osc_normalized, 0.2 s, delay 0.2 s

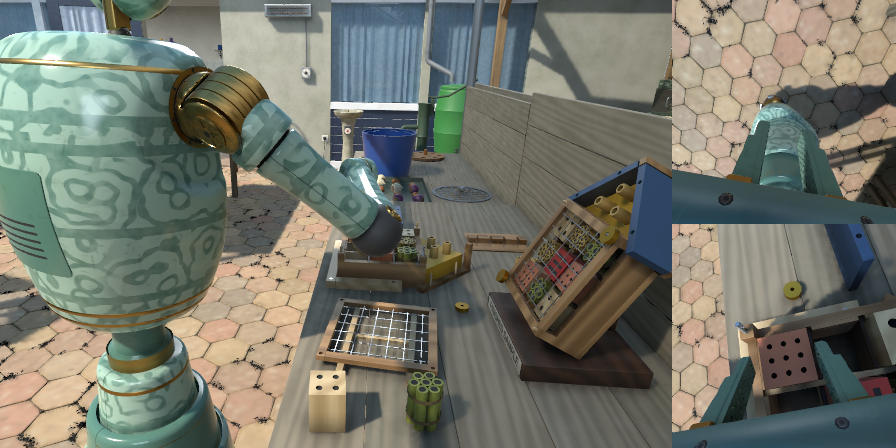R 556 -188 100, 53 27 -80, 46 -89 1, 60. L 343 330 161, 0 -1 -100, 54 -84 1, 29. Base. Camera -442 -749 514, 79 50 -34, 54 -84 1

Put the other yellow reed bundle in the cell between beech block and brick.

[0.001, 0.001, 0.089, 0.000, 0.000, 0.000, -0.08, 0.000, 0.000, 0.000, 0.000, 0.000, 0.000, 0.47, 0.000, 0.000, 0.000]
